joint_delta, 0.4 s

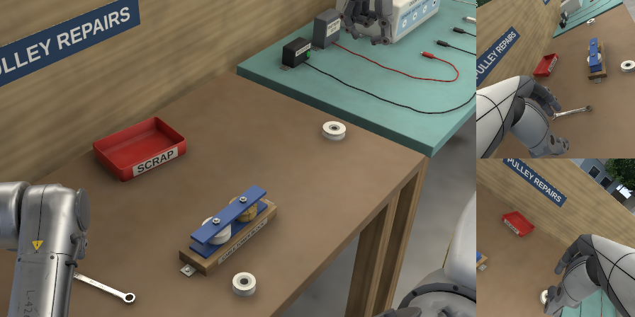R joints 60 87 -14 115 -92 99 -137, 483 -326 341, 0 0 -100, 100 0 0, 12, tips 16 30 122, 18 71 124, 7 47 80, -11 43 71. L joints 44 77 -23 117 98 -72 -8, 586 323 182, 0 0 -100, -58 82 0, 47, tips 13 -19 134, 26 -82 135, 6 -82 135, -11 -44 71. Torso joints 666. Base. Camera 6 628 861, 50 -61 -61, -77 -64 1

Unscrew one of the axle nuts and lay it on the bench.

R492502476513536462575501t500500500i500500500m500500500r500500500 L497499499501498502499499t500499499m500500500r500500500 T503
